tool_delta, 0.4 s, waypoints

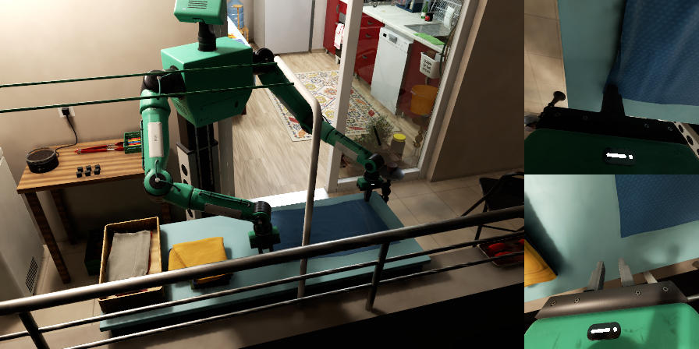R 25 1130 1055, 10 99 -5, 98 -9 19, 26. L 514 1199 1496, 0 100 1, -97 1 -23, 0. Base. Camera 2013, 0 58 82, 100 -1 0

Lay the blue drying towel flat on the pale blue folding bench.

R500500500 L499490501500500500500 B500500500
